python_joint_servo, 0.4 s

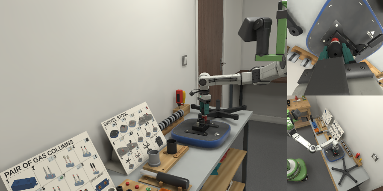R joints 65 69 -90 78 69 -86 144, 852 -316 155, 0 0 -100, -77 64 0, 45. Torso joints 508. Base. Camera 291 1295 729, 52 -81 -25, -85 -53 -6
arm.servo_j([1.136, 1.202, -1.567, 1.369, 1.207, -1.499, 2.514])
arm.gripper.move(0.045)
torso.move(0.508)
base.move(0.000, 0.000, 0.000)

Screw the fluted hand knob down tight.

arm.servo_j([1.136, 1.201, -1.562, 1.366, 1.205, -1.503, 2.535])
arm.gripper.move(0.056)
